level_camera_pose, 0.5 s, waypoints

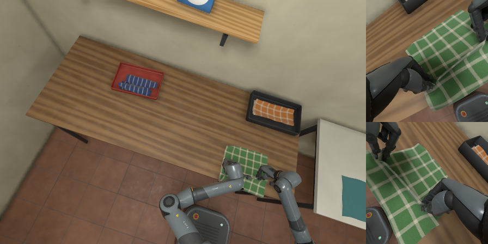R 599 1110 52, -11 92 -38, -16 36 92, 0, tips 18 39 125, 24 53 126, 6 49 125, -14 43 57. L 399 1109 83, 0 91 -42, -25 -40 -88, 0, tips 17 -39 125, 24 -52 125, 6 -50 125, -14 -42 57. Base. Camera 1146, 11 94 33, 99 -11 0
R650778263489592462484536592000t500500500i500500500m500500500r500500500 L600777271500591458475460412000t500500500i500500500m500500500r500500500 B500500500

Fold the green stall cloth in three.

R650778265491594468485531594035t499482499i502519500m500524500r500498510 L600777272502594465474466409035t500518499i502480500m500478500r500502510
